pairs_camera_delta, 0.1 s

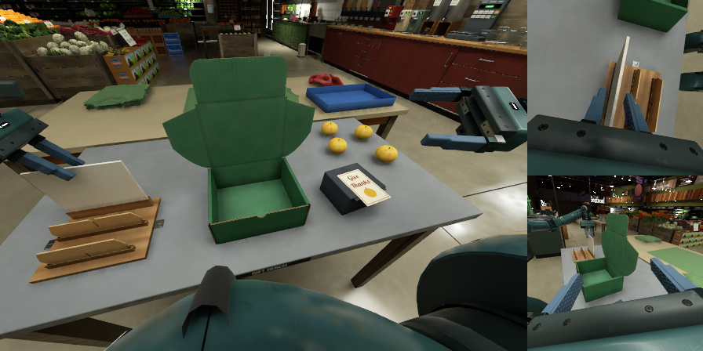R 296 -111 323, -96 -12 23, 22 -85 48, 110. L -416 -15 379, 49 55 68, 23 67 -71, 30. Base. Head -13 43. Camera 415, 0 -73 -69

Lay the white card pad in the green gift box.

R: position x=+0 y=+0 z=+0 | L: position x=+1 y=+2 z=+2 | base forward=+0 left=+0 turn_left=+0.0
